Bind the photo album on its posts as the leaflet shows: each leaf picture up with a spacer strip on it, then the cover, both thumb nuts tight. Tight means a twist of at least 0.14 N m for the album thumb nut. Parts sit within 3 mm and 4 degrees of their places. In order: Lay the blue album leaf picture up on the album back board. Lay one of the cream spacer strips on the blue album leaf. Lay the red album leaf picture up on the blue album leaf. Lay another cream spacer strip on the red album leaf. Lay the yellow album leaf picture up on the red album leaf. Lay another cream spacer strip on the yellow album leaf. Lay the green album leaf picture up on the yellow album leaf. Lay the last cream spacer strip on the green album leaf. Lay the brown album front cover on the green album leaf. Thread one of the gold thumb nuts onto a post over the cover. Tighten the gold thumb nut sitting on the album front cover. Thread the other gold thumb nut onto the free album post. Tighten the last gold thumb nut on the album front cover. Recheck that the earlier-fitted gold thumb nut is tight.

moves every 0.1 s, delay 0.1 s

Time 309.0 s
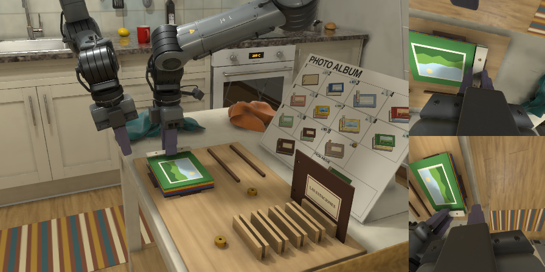C523 R453599451519598507409521464000e409542531 L476607469500600500462500593021e546514460

L500504500
L500507500500500500510
L500505501500500500508
L500502501
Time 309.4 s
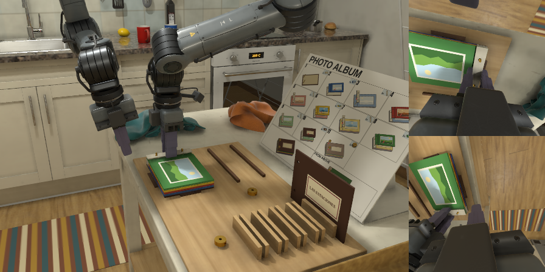C523 R453599451519598507409521464000e409542531 L476609469500600500462500593021e546515461

hold
hold
hold
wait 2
L500489499
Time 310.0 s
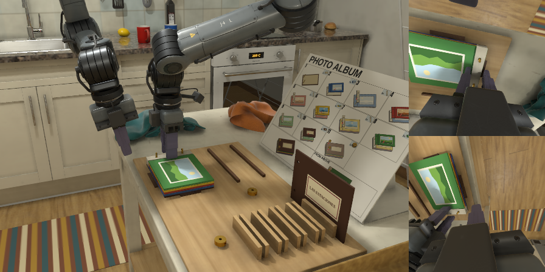C523 R453599451519598507409521464000e409542531 L476609469500600500462500593029e546515461

L503478497500499500500
L514474486499493500500e516484493
L527474475499486500495e526471489
L537476466498481501500e535468494
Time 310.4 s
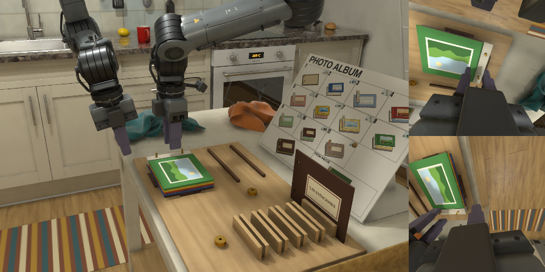C523 R452599451519598507409521464000e409542531 L482599464500600499453501588029e553507458

L541478462498479501500
L542479462499478501500
L542479461498478501500
L542479460498478501500
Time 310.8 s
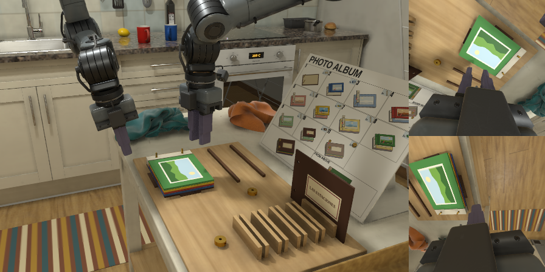C523 R453599451519598507409521464000e409543531 L501589447499600496426502568024e570496461

L543480460498477501500
L543482460498477500500
L543485460498478500500e519481510
L543488460497477501500e516482509
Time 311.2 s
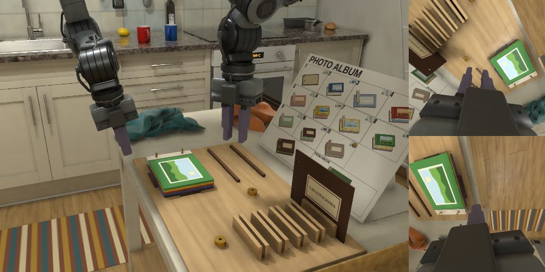C523 R453599451519598507409521464000e409542531 L520581429500600493408503538024e580487467

L545491460497477501500
L545494459498477501500
L544496459498477501500
L546498459498476500500
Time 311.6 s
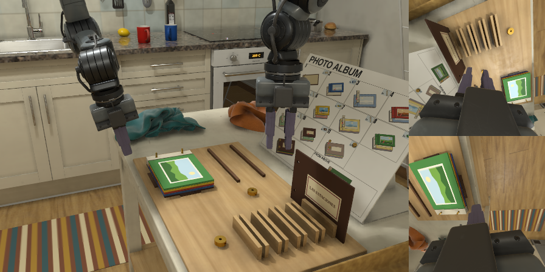C523 R453599451519598507409521464000e409542531 L540578411501599490400502503024e584483469

L546500459498476500500
L544501459497477501500
L541502462497479501500
L528506475498486500500
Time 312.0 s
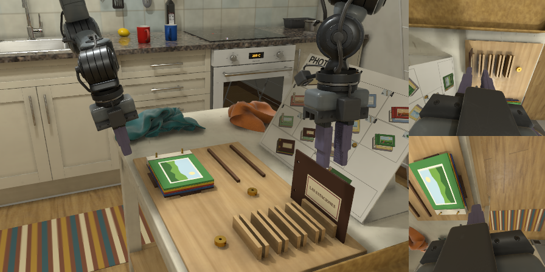C523 R453599451519598507409521464000e409542531 L560579393504599488405500468024e581484466

L512509489499494499500
L502508498
hold
L500500500500500500500
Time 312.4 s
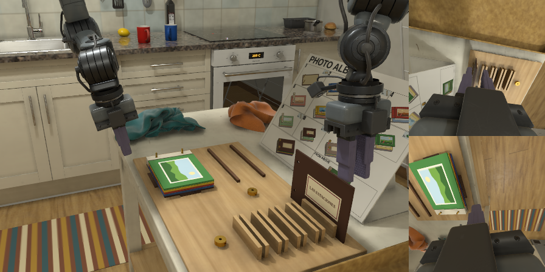C523 R453599451519598507409521464000e409542531 L563581391505599487407500463024e579485464

hold
hold
L500508500
L500517500
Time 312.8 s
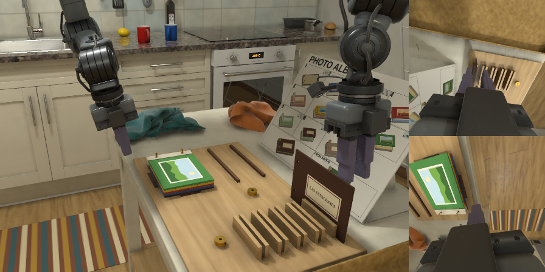C523 R453599451519598507409521464000e409542531 L563582390505599487407500463024e579486464

L500524501
L500526500e491510496
L500525500e491509496
L500522500e492509497
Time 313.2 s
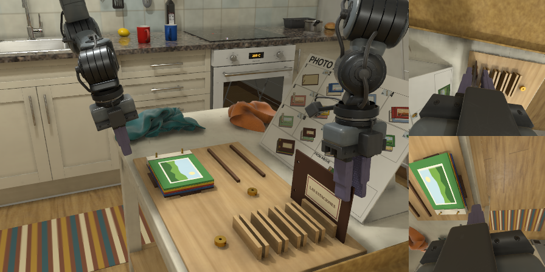C523 R453599451519598507409521464000e409542531 L563593390505599488407500463024e575490462

L500516500
L500509500
L500504500
hold
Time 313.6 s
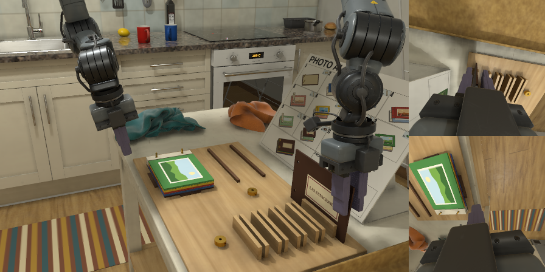C523 R453599451519598507409521464000e409543531 L563598390505599487407500463024e573492462

hold
L500500500500500500476
hold
hold
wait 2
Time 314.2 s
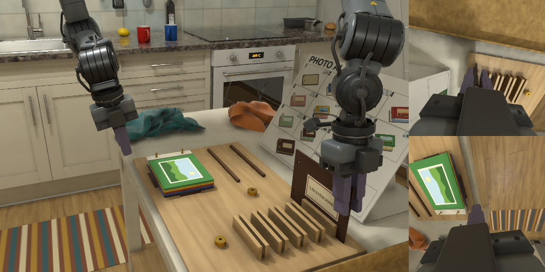C523 R453599451519598507409521464000e409543531 L563598391505599487407500463008e573492462

hold
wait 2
L500491500
L499481502
L496475510
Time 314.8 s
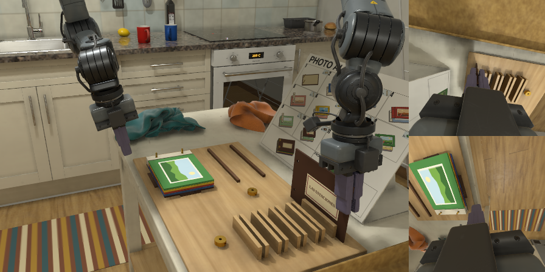C523 R452599451519598507409521464000e409543531 L563596391506599487407500463008e575491463

L491474523
L484481539
L479489551e526492529
L477493556e523492528
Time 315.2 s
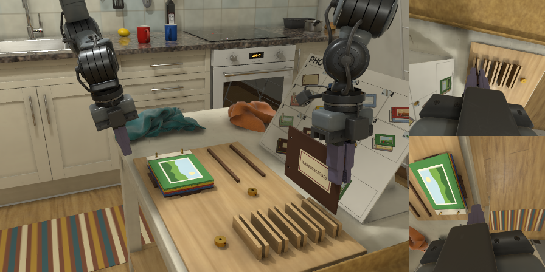C523 R453599451519598507409521464000e409543531 L559587400506599487407500463008e584487470

L477494556500500501500
L476495550499500503500
L475497543498501506500
L473499533496501510500
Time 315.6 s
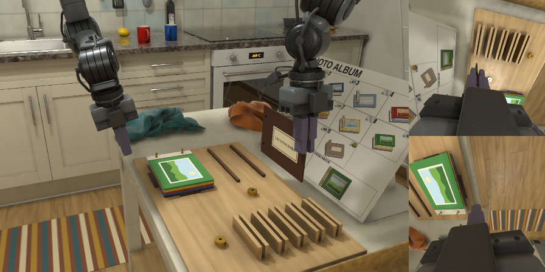C523 R453599451519598508409521464000e409542531 L547583426503599485407497463008e594484485

L471501525494502514500
L469503515491503517500
L468505506489503520500
L467505501488503523500
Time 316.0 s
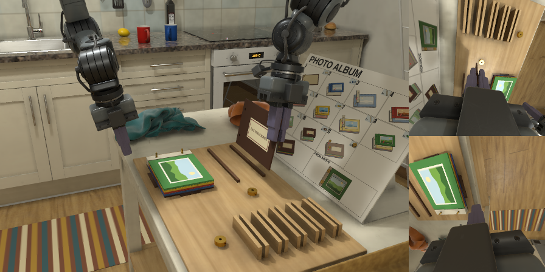C523 R453599451519598507409521464000e409542531 L534584436481595475409473467008e599483497

L468505498488503524500
L469505497487503524500
L468504497486503524500e497513505
L468503498486503524500
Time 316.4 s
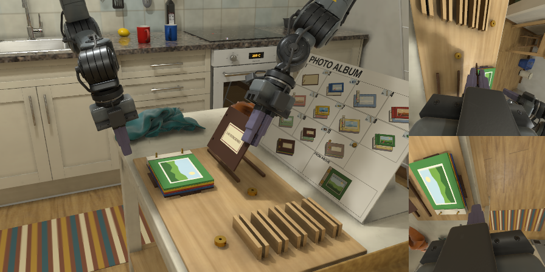C523 R453599451519598507409521464000e409542531 L519586435449576460424438479008e599487503

L469503498487504524500
L469504499487504524500
L470503499487503524500
L470502500487503524500
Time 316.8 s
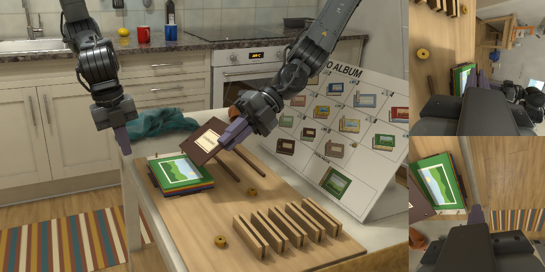C523 R453599451519598507409521464000e409542531 L507587435427549452447415495008e595496502

L472502500487503523500
L476505501489502520500
L481509501492501515500
L489514501495501509500
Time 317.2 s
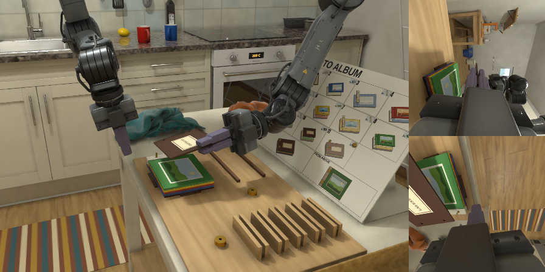C523 R452599451519598507409521464000e409542531 L494589435414509450481403515008e580518503

L495516500
L499513500500500501500
L500508500
L500504500
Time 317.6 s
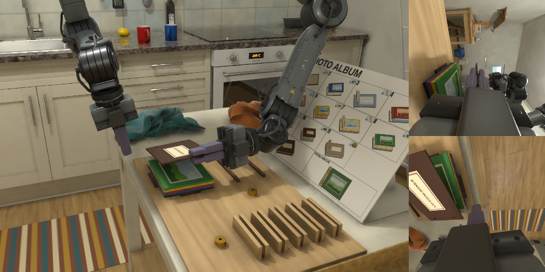C523 R453599451519598507409521464000e409542531 L492595435413502451487403518008e574523503

L500502500
hold
hold
hold
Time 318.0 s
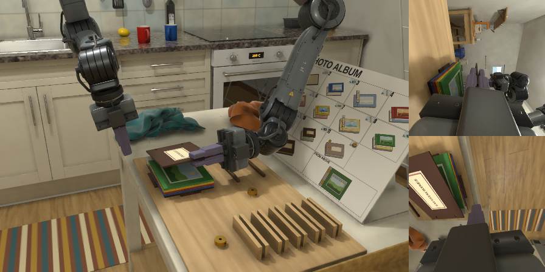C523 R453599451519598507409521464000e409542531 L492596435413502451487402518008e574524503

L500502500
L500504500
L500506500
L500507499
L500505499
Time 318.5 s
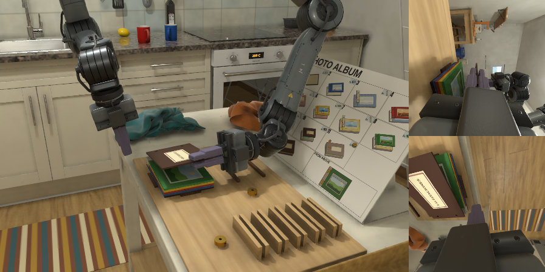C523 R453599451519598507409521464000e409542531 L492598435413502451487402518008e572525503

L500503500
hold
hold
hold
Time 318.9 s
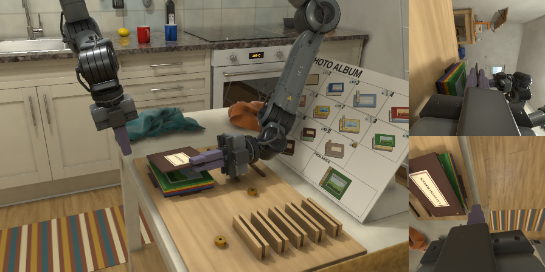C523 R453599451519598507409521464000e409542531 L492599435413502451487402518008e571526503

L500500500500500500526
hold
hold
hold
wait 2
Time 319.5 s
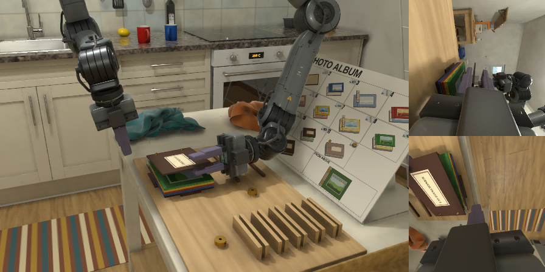C523 R453599451519598507409521464000e409542531 L492599435413502451487402518034e571526503

hold
hold
R495500498500499500540 L501500497
R489499496500499500540 L503500493
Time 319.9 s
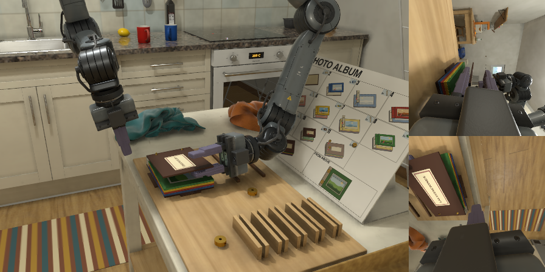C523 R452599451519598508409521463000e409542531 L492599435413502451487402518034e571526503

R481499492500500500540 L505500487
R474499489500500500540 L507499483
R470498487500500500540 L507495481
R469497487500500500532 L508490481500500499500e505492489
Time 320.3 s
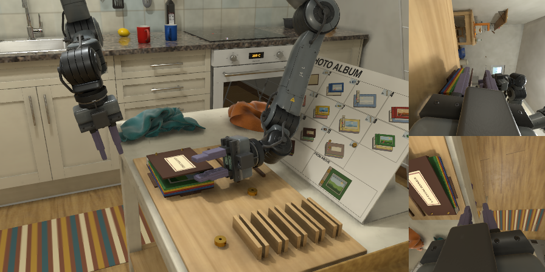C523 R441599446519598508409521463042e411542530 L494598428413502451487402518034e570526500

R472498489 L509486486503500495500e519480488
R476499490 L511484491506500489506e532468489
R483499493 L513490498510500483500e537460491
R490499496 L515496503512500479500e534457492
